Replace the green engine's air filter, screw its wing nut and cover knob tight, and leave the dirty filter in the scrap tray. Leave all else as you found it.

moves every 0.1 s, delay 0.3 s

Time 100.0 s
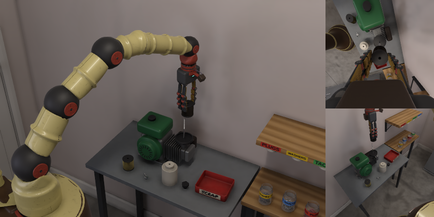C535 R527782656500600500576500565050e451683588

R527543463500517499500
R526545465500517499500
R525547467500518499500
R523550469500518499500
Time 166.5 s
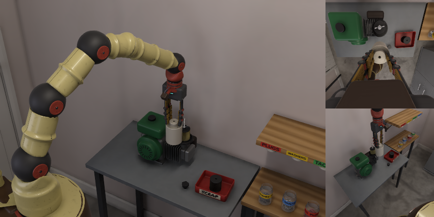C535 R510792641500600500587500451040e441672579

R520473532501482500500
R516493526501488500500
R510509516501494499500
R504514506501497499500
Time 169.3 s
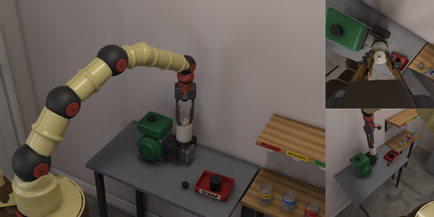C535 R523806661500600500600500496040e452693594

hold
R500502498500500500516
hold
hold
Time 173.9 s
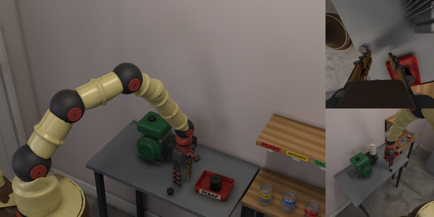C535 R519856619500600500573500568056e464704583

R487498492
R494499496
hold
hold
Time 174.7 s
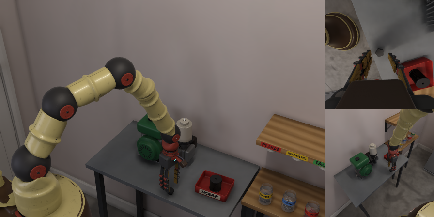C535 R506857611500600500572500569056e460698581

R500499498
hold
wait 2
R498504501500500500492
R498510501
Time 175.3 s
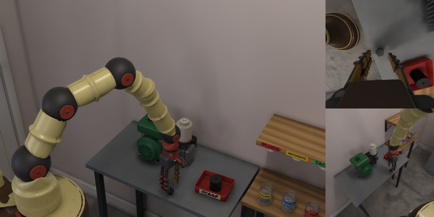C535 R506857611500600500572500569056e460698580

R498516500
R500517500
R499515499
R499508499
R499503499
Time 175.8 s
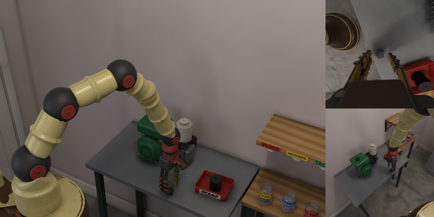C535 R505861612500600500572500569055e461701582

hold
hold
hold
R499498499500499500471
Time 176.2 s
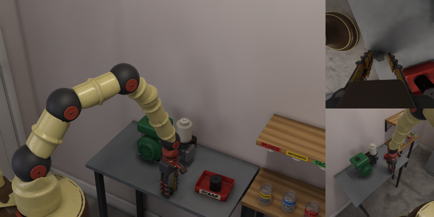C535 R505866612500600500572500569048e463705583

hold
R499498499500500500500
hold
R500499500
hold
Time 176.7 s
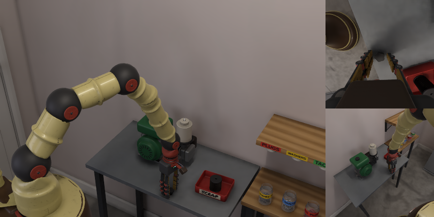C535 R505866612500600500572500570048e463705583

hold
hold
hold
hold
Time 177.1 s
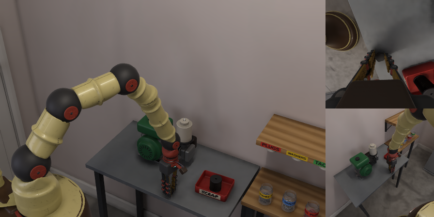C535 R505866612500600500572500569030e463705583

R499495499
R499488499
R500475500500498500500
R500461502500493500500
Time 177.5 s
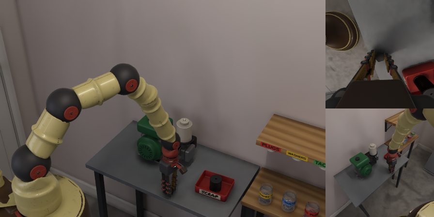C535 R505866612500600500572500569029e463705583

R502449507500486500500
R503443512500478501500
R506441519500473501500
R508443524500471501500
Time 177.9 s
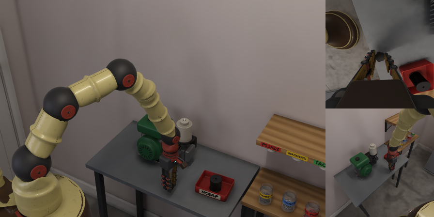C535 R506857612501600500569500573028e459698581

R510444527500470500500
R510446530500470500500
R511448533500471500500
R512450535500471500500
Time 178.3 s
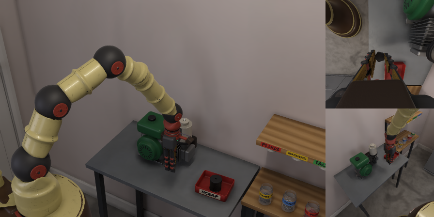C535 R508833619500600500538500592028e451685578

R513452537500471501500
R513455540500471501500
R514460542500472500500
R514465543501473500500
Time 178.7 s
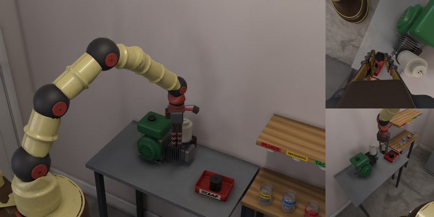C535 R513811633500600500495500600028e447679580

R513476538501479500500
R510493530501488500500
R506505518501495500500
R503509506
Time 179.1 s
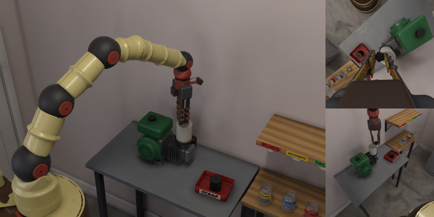C535 R519793652500600499454501589028e448682587

R501506500
R499502497501500499500
R499499498
hold
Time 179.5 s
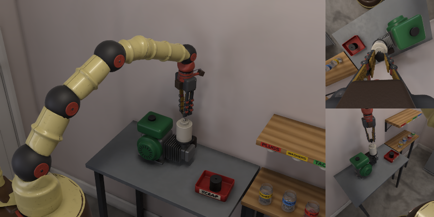C535 R523793661499600499444500583028e451688592

Re507506507
hold
hold
hold
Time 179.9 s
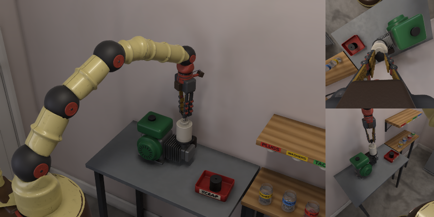C535 R522794661500600500444500583028e451688592

hold
hold
R500498497
hold
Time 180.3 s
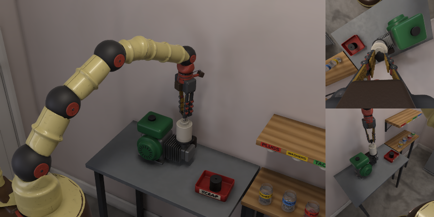C535 R523795661500600500444500583028e451688592

hold
hold
R499503498
R499508498
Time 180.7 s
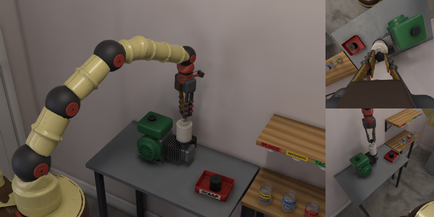C535 R523795661500600500444500583028e451687592

R499510498
R500509499
hold
hold
R500501498500517500500
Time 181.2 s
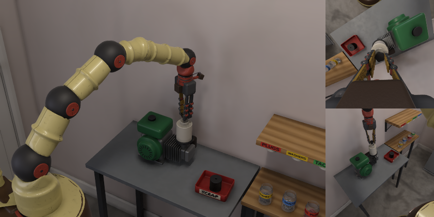C535 R522797661500600500444500583028e451688593

R500501498500535500500
R500500498500548500500
R500500498500556500500
R500500498500560500500
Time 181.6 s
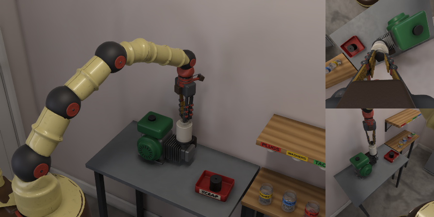C535 R523799661500600500447500585028e452689593

R500500498500560500500
R500500498500560500500
R499500498500560500500
R499500498500560501500
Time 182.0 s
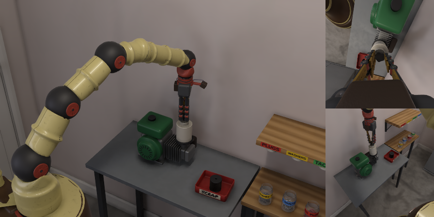C535 R523799661500600500518500598028e452689593

R499500498500559501500
R499499498500559500500
R500499498500560501500
R500499498500560501500
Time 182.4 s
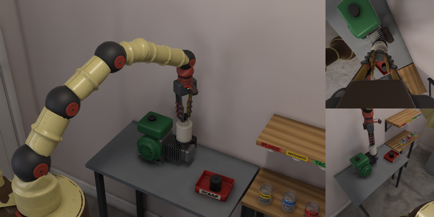C535 R523799661500600500592500538028e451689593

R500499498500559501500
R499499498500559501500
R499499498500559501500
R499499498500559501500
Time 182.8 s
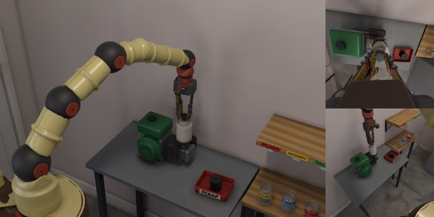C535 R523799661501600500588499452028e451689593

R499498498500559500500
R500498498500560500500
R500498498500560501500
R500498498500559500500
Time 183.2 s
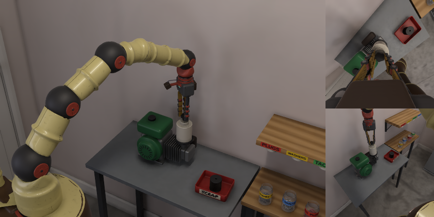C535 R523799661500600500530500405028e451689593

R500498498500559500500
R500498498500559500500
R500498498500559500500
R500498498500559500500
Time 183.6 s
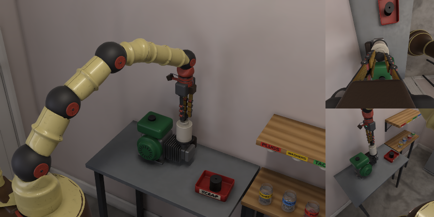C535 R523799661500600500444500417028e451690593

R500498498500558500500
R500498498500552500500
R500498498500542500500
R500498498500524500500
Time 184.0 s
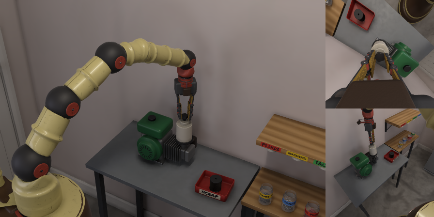C535 R523799661500600500400500490028e452690593

R500498498500509500500
hold
hold
R500498498500500500512
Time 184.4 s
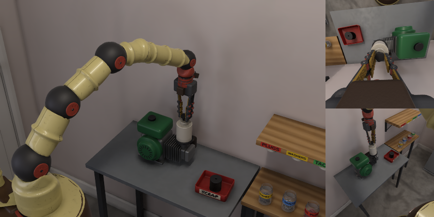C535 R523799661500600500418500558028e452690593

hold
hold
hold
hold
hold
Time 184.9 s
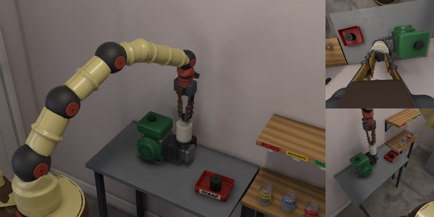C535 R523799661500600500419500559028e452690593

R499498499500497500500
R499499499500483500500
R499499499500466500500
R500498498501453500500
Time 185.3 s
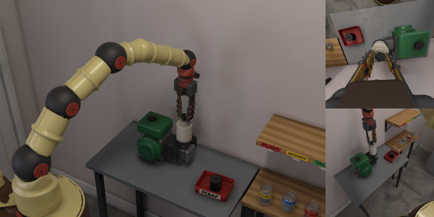C535 R523799661500600500419500559040e452690593

R500498498501445500500
R500498498500442500500
R499498499500441500500
R499498499500441500500
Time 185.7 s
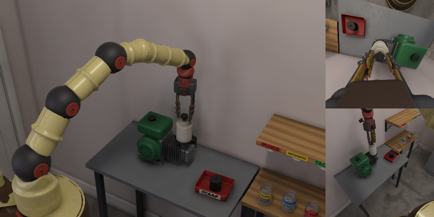C535 R523799661500600500404500528040e452690593

R499499498500441500500
R500498498500441500500
R500498499501442500500
R500498499501442500500
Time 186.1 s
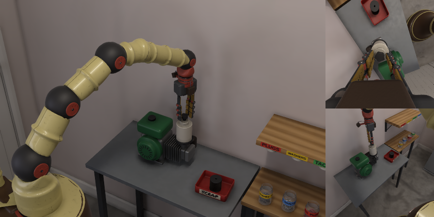C535 R523799661500600500417500445040e451690593

R499499498500441500500
R499498498500441500500
R500498498500441500500
R500498498500441500500
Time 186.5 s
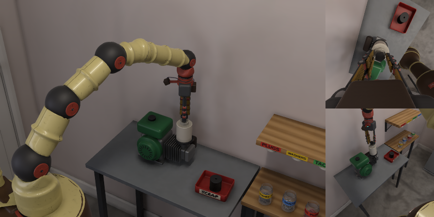C535 R523799661500600500500500400040e451690593

R500499498500442500500
R499498498500442500500
R499498498500441500500
R500498498501441500500
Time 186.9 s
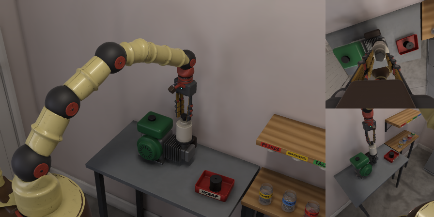C535 R523799661500600500578500437040e451690593

R500498498501441500500
R500498498500441500500
R500498499500443500500
R500499499501449500500
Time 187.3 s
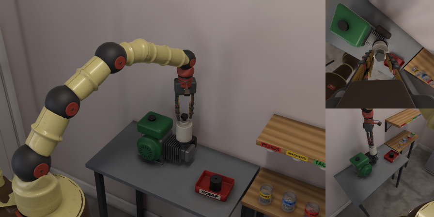C535 R522799661500600500600500509040e451690593

R500498498501458500500
R499498497500475500500
hold
Re504502505
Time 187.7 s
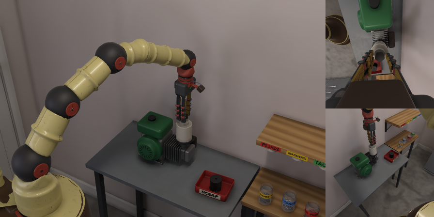C535 R523799661500600500559500581040e452690593

hold
R500499499
hold
R500498499500500500478
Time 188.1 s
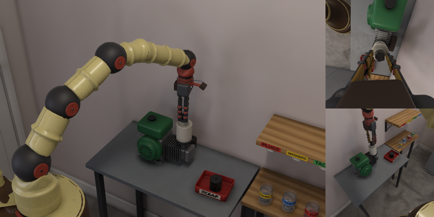C535 R522799661500600500531500595041e452689593

hold
hold
hold
hold
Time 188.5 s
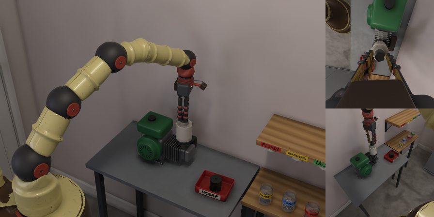C535 R523799661500600499531501595041e452690593

hold
hold
hold
hold
hold
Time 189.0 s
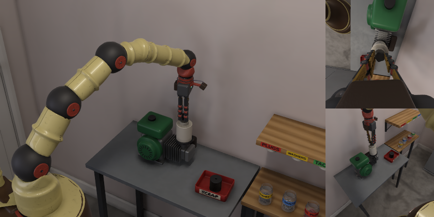C535 R523799661500600499531501595030e452690593

R499498498501503500500
R499498498500517500500
R499498498500534500500
R499498498500547500500
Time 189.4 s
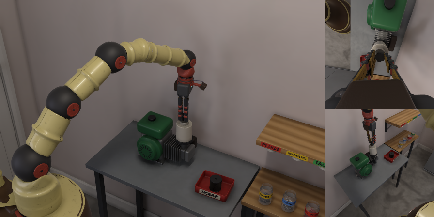C535 R523799661500600500531500595029e452690593

R499498498500555500500
R499498498500558500500
R499498499499559500500
R499498499500559500500
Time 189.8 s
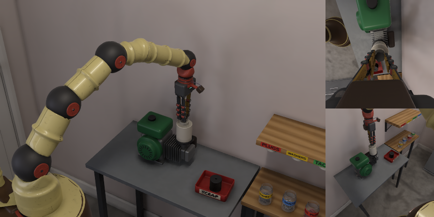C535 R523799661500600500569500572028e452689593

R499498499500559500500
R500498499500558500500
R500498498500558500500
R500498499500559500500
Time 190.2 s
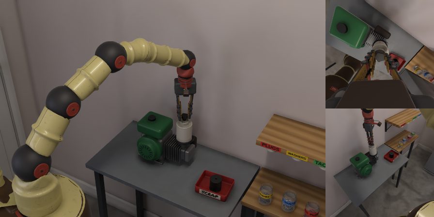C535 R523799661500600500600500493028e451689593

R500498499500559500500
R499498499500559501500
R500498499500559501500
R500498499500559501500
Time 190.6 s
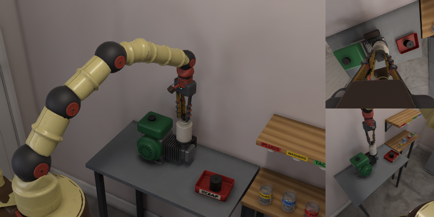C535 R523799661500600500567500426028e451689593

R500498498500559500500
R500498498500559500500
R500498498500559501500
R500498498500559501500
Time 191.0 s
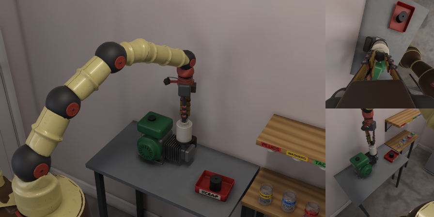C535 R523799661500600500474500403028e452690593

R500498498500559500500
R500498498500559500500
R500498498500558501500
R500498498500551500500
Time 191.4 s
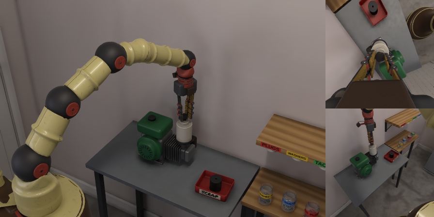C535 R523799661500600500409500459028e452690593

R500498498500542500500
R500498498500525501500
hold
hold
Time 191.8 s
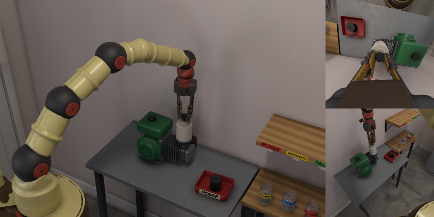C535 R523799661500600500405500532028e451690593

R500498498500500500500
hold
hold
R500498498500500500513
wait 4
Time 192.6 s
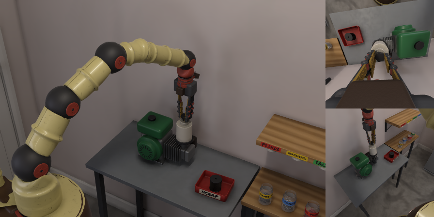C535 R523799661500600500419500559028e452690593

R499498499
R499498499500497500500
R499498499500483500500
R499498498501466500500
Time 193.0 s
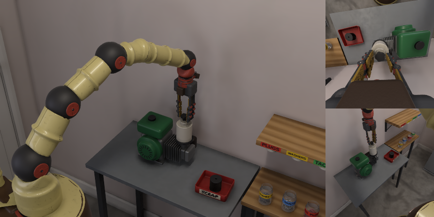C535 R523799661500600500419500559041e452690593

R499499498501453500500
R500498498500445500500
R500498499500442500500
R500498499500441500500
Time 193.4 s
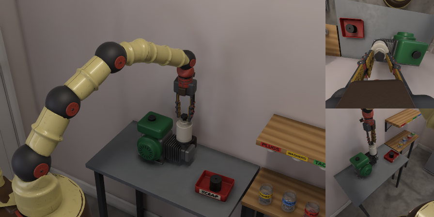C535 R523799661500600500404500528041e451690593

R499499498500441500500
R499498498500441500500
R499498498500441500500
R500498499500442500500
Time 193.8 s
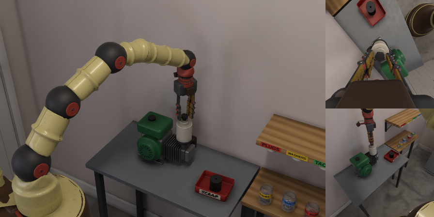C535 R523799661500600500417500445041e451690593

R500499499500442500500
R500499498500441500500
R499498498500441500500
R499498498500441500500
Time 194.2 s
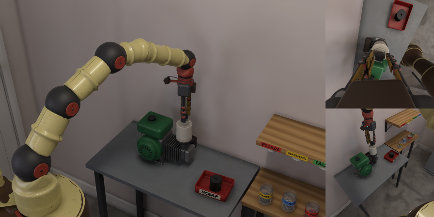C535 R523799661500600500489500401041e451690593

R499498498500441500500
R500498498500442500500
R500498498500442500500
R500499498500441500500
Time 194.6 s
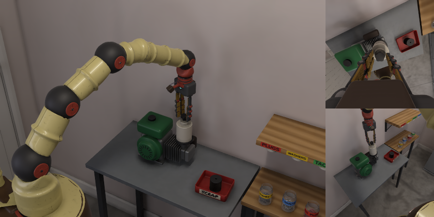C535 R522799661500600500562499421041e451690593

R500498498500441500500
R500498498500441500500
R500498499500441500500
R500498499501443500500
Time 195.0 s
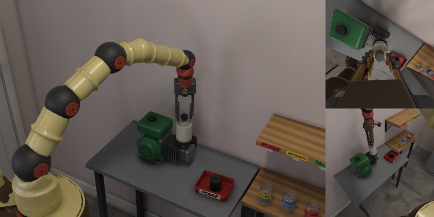C535 R522799661500600500600500509041e451690593

R500498498501449500500
R499498498500458500500
R499498498500475500500
hold
